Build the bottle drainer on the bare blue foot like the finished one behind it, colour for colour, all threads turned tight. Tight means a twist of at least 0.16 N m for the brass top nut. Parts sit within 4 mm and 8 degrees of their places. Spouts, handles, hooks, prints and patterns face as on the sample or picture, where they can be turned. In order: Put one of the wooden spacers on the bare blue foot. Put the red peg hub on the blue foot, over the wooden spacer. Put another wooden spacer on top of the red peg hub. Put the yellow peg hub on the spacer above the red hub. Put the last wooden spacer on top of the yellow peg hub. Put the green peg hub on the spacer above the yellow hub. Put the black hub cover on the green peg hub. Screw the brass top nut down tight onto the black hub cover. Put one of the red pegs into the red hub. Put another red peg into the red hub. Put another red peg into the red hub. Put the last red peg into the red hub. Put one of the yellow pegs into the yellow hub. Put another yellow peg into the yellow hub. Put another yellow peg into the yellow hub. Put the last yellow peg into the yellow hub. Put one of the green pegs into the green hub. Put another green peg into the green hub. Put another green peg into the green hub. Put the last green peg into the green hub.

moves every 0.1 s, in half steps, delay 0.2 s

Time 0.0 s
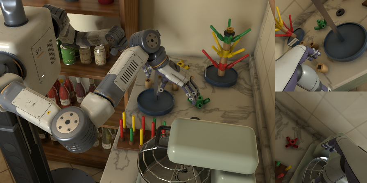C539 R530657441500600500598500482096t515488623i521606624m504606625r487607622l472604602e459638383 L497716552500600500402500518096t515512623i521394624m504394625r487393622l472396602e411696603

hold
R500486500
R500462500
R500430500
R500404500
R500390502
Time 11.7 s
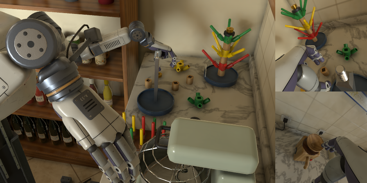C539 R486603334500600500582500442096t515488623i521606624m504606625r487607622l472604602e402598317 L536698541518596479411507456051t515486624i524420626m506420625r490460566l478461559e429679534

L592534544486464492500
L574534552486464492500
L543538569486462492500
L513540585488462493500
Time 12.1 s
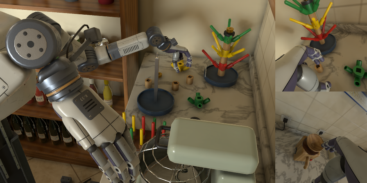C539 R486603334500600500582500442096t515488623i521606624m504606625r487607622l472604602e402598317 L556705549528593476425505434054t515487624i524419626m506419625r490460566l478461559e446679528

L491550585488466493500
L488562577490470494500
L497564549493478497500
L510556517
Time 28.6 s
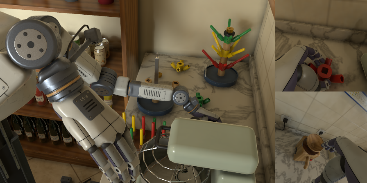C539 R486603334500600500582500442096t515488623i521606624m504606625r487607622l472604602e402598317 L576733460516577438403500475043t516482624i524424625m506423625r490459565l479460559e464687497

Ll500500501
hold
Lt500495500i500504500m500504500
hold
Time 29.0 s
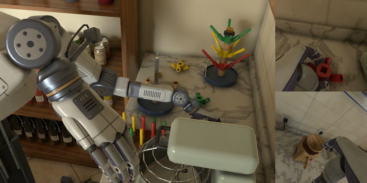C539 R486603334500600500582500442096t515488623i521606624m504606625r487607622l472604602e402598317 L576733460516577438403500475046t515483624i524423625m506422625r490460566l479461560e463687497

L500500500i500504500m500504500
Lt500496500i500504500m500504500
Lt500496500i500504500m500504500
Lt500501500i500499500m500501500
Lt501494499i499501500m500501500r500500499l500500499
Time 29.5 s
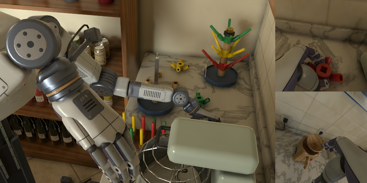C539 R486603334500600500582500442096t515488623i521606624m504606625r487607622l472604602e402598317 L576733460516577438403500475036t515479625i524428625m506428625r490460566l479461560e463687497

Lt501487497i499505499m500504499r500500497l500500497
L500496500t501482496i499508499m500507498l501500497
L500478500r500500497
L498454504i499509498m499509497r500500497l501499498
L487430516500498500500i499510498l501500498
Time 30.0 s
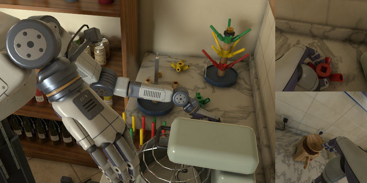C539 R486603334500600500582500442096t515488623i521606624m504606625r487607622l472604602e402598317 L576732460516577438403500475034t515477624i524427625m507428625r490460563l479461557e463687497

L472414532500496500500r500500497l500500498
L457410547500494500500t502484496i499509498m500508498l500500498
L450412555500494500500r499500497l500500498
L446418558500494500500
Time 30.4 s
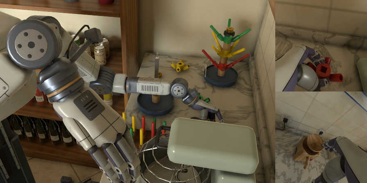C539 R486603334500600500582500442096t515488623i521606624m504606625r487607622l472604602e402598317 L572718464518577438404500473034t515477624i523428625m506429625r491460560l479460555e458687505

L448418559500494500500r500499498l500499498
L447416561500494500500
L447418561499494502500
L447416562499492502500r499499499l500499499
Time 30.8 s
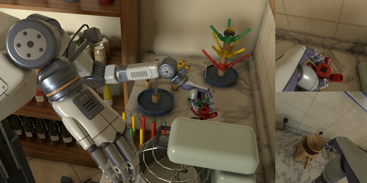C539 R486603334500600500582500442096t515488623i521606624m504606625r487607622l472604602e402598317 L562701476521577439405501468034t515477624i523428625m506429625r490459558l479460552e449687515

L445416560500492500500
L446418558500494500500
L448418559500494500500r500499499
L447416561499494502500
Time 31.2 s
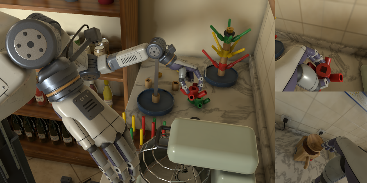C539 R486603334500600500582500442096t515488623i521606624m504606625r487607622l472604602e402598317 L551683488524577441407501463034t515477624i523428625m506429625r490458557l478459551e442684524

L447418561497494501500
L447418561498494499500
L447422561500494500500
L444438564500494500500
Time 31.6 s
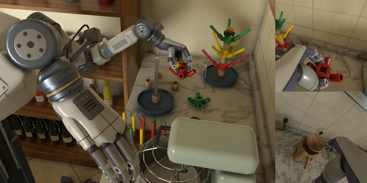C539 R486603334500600500582500442096t515488623i521606624m504606625r487607622l472604602e402598317 L540667501527576442409500458034t515477624i523428625m506429625r490458556l478458551e439681530

L440460568499496502500
L439484570
L442500567500500500500
L451510558
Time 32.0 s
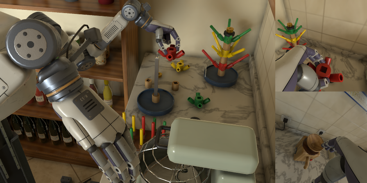C539 R486603334500600500582500442096t515488623i521606624m504606625r487607622l472604602e402598317 L528655514529577443411500455034t515477624i523428625m506429625r490458556l478458551e434679533

L463508543
L479504524
hold
hold
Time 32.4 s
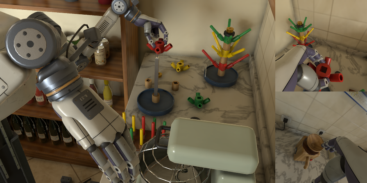C539 R486603334500600500582500442096t515488623i521606624m504606625r487607622l472604602e402598317 L519657525530576443411500455034t515477624i523428625m506429625r490458556l478458551e427681532

Lt500484496r500499500
L500502500
L500514500502500501500
L499528497504500502500
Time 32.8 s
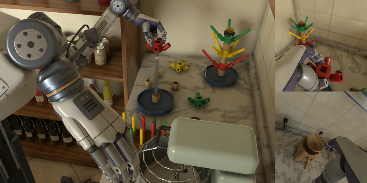C539 R486603334500600500582500442096t515488623i521606624m504606625r487607622l472604602e402598317 L519657525529577443411500455034t514477624i523428625m506429625r490457556l478458551e427681532

L499536497504500502500
L500538500
L500540500
L500544500
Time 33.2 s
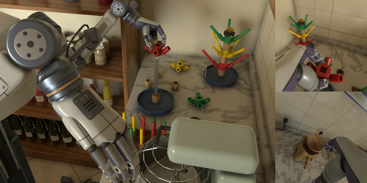C539 R486603334500600500582500442096t515488623i521606624m504606625r487607622l472604602e402598317 L519662525529578444411500455034t514477624i523428625m506429625r490457556l478458551e424684530

L500556500
L500572500t502484496
L500588500
L500598500
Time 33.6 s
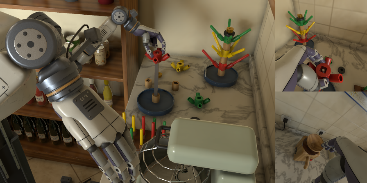C539 R486603334500600500582500442096t515488623i521606624m504606625r487607622l472604602e402598317 L519673525529578444411500455034t514477624i523428625m506429625r490457556l478458551e419688524

L499604502
L500604500
L498606499
L500598500
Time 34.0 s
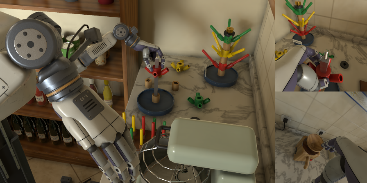C539 R486603334500600500582500442096t515488623i521606624m504606625r487607622l472604602e402598317 L519693525529578444411500455034t514477624i523428625m506429625r490457556l478458551e412692516

L500582500
L500564500
L499544502
L498530499
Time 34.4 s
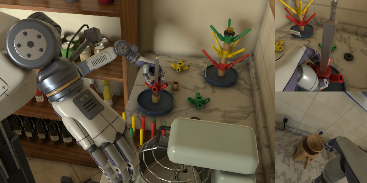C539 R486603334500600500582500442096t515488623i521606624m504606625r487607622l472604602e402598317 L519712525529578444411500455034t514477624i523428625m506429625r490457556l478458551e409695510

L498516499
hold
hold
hold
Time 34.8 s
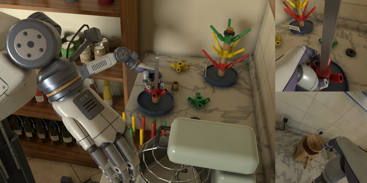C539 R486603334500600500582500442096t515488623i521606624m504606625r487607622l472604602e402598317 L518717525529578444411501455034t515477624i523428625m506429625r490457556l478458551e408695509

Lt501488498i500506499m500506498
L498496504t500496500i500502500m500502500
L495484513t500501500i500499500m500499500
L492468525500498500500t500503500i500497500m500497500
L501458546502492501500t500505500i500495500m500495500
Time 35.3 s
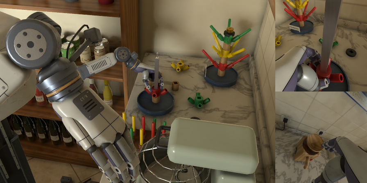C539 R486603334500600500582500442096t515488623i521606624m504606625r487607622l472604602e402598317 L518716525529578444411500455036t515478624i524427625m506428625r490457556l478458551e408695510

L516458562505486504500t500509500i500492500m500491500r500502503l500500503
L542472573506478507500r500501503l500501503
L563492573508472507500r500502506l501502506
L574514569510468508500l500501504
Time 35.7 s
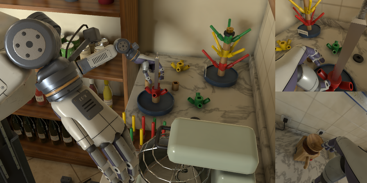C539 R485603334500600500582500442096t515488623i521606624m504606625r487607622l472604602e402598317 L521709537532580449415500447051t515486624i524420625m506420625r490458558l478459553e413692516

L572528566511466509500
L563544558511464509500r500500502l500500502
L549556548511468509500r500500502
L534554533509474506500r500500502
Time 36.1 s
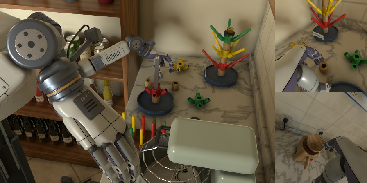C539 R486603334500600500582500442096t515488623i521606624m504606625r487607622l472604602e402598317 L536714551537585462430499429054t515488624i524419625m506419625r490459563l478460557e427691518

L524546521507482505500r500500502l501500501
L513526510
L506510502502496501500
Ll500501501
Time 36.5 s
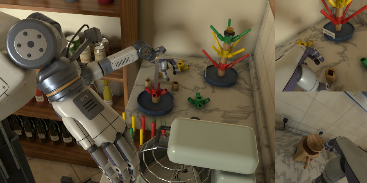C539 R486603334500600500582500442096t515488623i521606624m504606625r487607622l472604602e402598317 L541723557538588471440499420054t515488624i524419625m506419625r490459565l479460559e434692515

hold
L501504498t500495500i500505500m500505500
L509520493
L516538487t500495500i500505500m500505500
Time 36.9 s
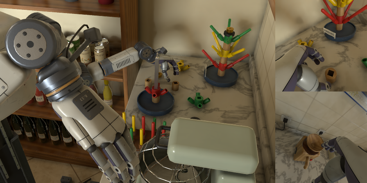C539 R486603334500600500582500442096t515488623i521606624m504606625r487607622l472604602e402598317 L541723557539588471440500420053t515487624i524420625m506420625r490459566l479461560e434692514

L519544486i500501500m500501500
L516540487t501493499i500503499m500503499r500500499l500499498
L510526491t500499500i500501500m500501500r500501500l501500500
L506514496t501494500i500504500m500504500r500500499l500500499
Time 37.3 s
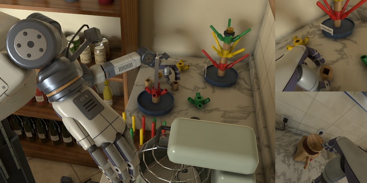C539 R486603334500600500582500442096t515488623i521606624m504606625r487607622l472604602e402598317 L545731554538588471440500420042t515481624i524425625m506424625r490459566l478461559e437693512

Lt500502501i500499501m500499501r500500501l500500501
L500502500t500502500i500499500
hold
hold
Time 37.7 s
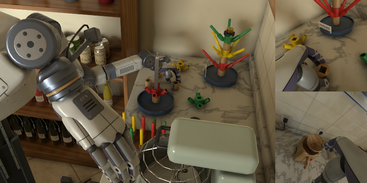C539 R486603334500600500582500442096t515488623i521606624m504606625r487607622l472604602e402598317 L545733554538588471440500420040t515480625i524425626m506425625r490460566l478461560e438693511

Lt500495500i500505500m500505500
Lt500495500i500504500
Lt500495500i500505500m500506500
Lt500496500i500505500m500506500
Lt500501500m500503500
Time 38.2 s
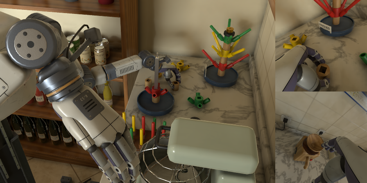C539 R486603334500600500582500442096t515488623i521606624m504606625r487607622l472604602e402598317 L545733554538588471440500420034t515477624i524429625m506429626r490460566l478461560e437693511

Lt500497499i500501500m500502499
Lt500491498i499501499m500503498r500500498l501500498
Lt501484497i499504499m500505498r500500497
L500496500t501485497i499506499m500506498l501500497
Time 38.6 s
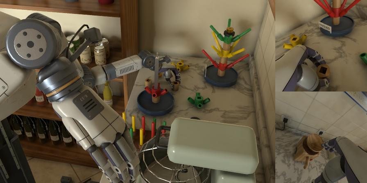C539 R486603334500600500582500442096t515488623i521606624m504606625r487607622l472604602e402598317 L545733554538588471440500420032t515478624i524431626m506431626r490460566l478461560e437693511

L500476500i499507499m500507498r500500497
L499452497500502500500m500508497r500500497l501500497
L492420493502506501500r500500497
L486400486500510500500r500500497l500500498
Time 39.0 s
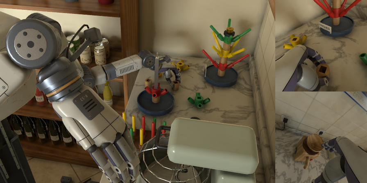C539 R486603334500600500582500442096t515488623i521606624m504606625r487607622l472604602e402598317 L545730554538588471440500420030t515475624i524431626m506431625r490460562l479461557e437692512

L479388476500514500500m500507498r500500497l500500498
L475390471500518500500
L473390470500522500500r500499498l500499498
L473390470498522499500
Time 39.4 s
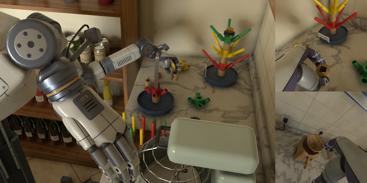C539 R486603334500600500582500442096t515488623i521606624m504606625r487607622l472604602e402598317 L542710550536588469435500424030t515476624i523431626m506431625r491460559l479461554e434691516

L473390470497522501500
L472388467499522502500r499499499l500499499
L472390469500522500500
L473390470500520500500
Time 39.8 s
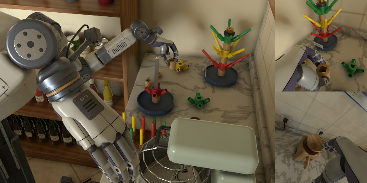C539 R486603334500600500582500442096t515488623i521606624m504606625r487607622l472604602e402598317 L536687544531588464424500435030t515476624i523431626m506431625r491459557l479460552e434686524

L472388469498520499500r500499499l500499499
L470396466497520501500
L460420456499518502500
L452448444500514500500
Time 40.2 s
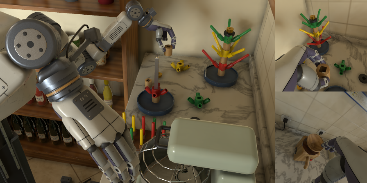C539 R486603334500600500582500442096t515488623i521606624m504606625r487607622l472604602e402598317 L530665537526588460416501446030t515476624i523431626m506431625r490458556l478458551e439680531

L453482446
L462500456e470510499
L479506476e472502504
L492504493e487498505
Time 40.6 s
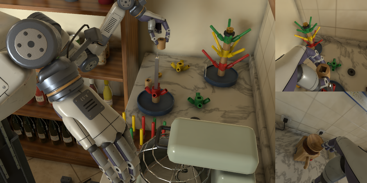C539 R486603334500600500582500442096t515488623i521606624m504606625r487607622l472604602e402598317 L521656526523588458412501453030t515475624i523431626m506431625r490458556l478458551e437680531

hold
hold
hold
hold
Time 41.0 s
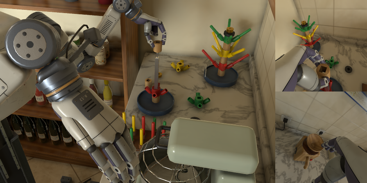C539 R486603334500600500582500442096t515488623i521606624m504606625r487607622l472604602e402598317 L519657525523588458412500453030t515475624i523431626m506431625r490458556l478458551e435680531

L498514499500502500500
L499530502501504498500
L499540502
L500540500
